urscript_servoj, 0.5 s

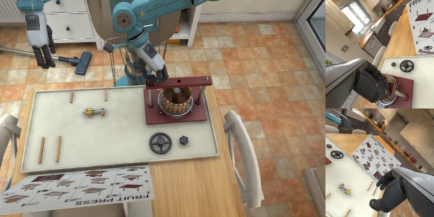R joints 103 69 -75 131 75 -88 61, 422 -270 289, 0 0 -100, 100 0 0, 39, tips 15 20 124, 22 74 126, 4 73 125. L joints 116 3 -109 93 87 -100 139, 464 38 211, 0 0 -100, -59 -80 0, 26, tips 16 -24 124, 22 -65 125, 4 -65 125. Torso joints 378. Base. Camera 932 -12 860, -47 10 -88, 10 99 6
servoj([1.7899, 1.2071, -1.3079, 2.2843, 1.3016, -1.5286, 1.0632]) # right
rq_move(152) # right
set_thumb([0.015, 0.020, 0.124]) # right
set_index([0.022, 0.074, 0.126]) # right
set_middle([0.004, 0.073, 0.125]) # right
servoj([2.0266, 0.0452, -1.9017, 1.6268, 1.5180, -1.7481, 2.4219]) # left
rq_move(185) # left
set_thumb([0.016, -0.024, 0.124]) # left
set_index([0.022, -0.065, 0.125]) # left
set_middle([0.004, -0.065, 0.125]) # left
set_torso([0.378])
set_base([0.000, 0.000, 0.0000])

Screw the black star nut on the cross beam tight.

servoj([1.7898, 1.2057, -1.3085, 2.2857, 1.2999, -1.5299, 1.0656]) # right
rq_move(151) # right
set_thumb([0.015, 0.019, 0.124]) # right
set_index([0.021, 0.074, 0.126]) # right
servoj([2.0381, 0.4257, -1.8976, 2.0197, 1.1589, -1.1775, 1.5351]) # left
rq_move(225) # left
set_thumb([0.017, -0.045, 0.119]) # left
set_index([0.021, -0.051, 0.121]) # left
set_middle([0.004, -0.060, 0.123]) # left
set_base([0.000, 0.000, -0.0001])
